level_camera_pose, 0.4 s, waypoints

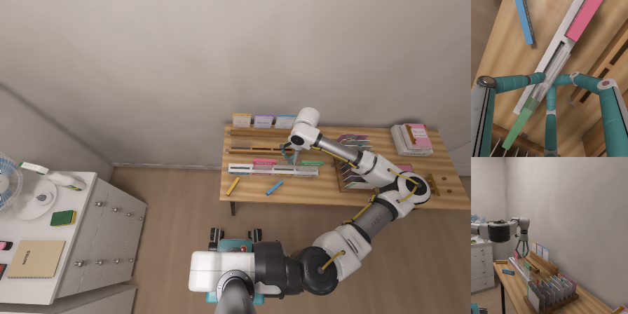R 258 909 412, 0 100 -8, 5 8 100, 7, tips 0 -12 199, 6 6 197, -5 6 197. Base. Camera 1061, 0 90 43, 100 0 0
R565727353500600492505508600007t500500500i500500500m500500500 B500500500

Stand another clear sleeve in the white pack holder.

R564729353499600491505509599000t500510496i494494497m507493497
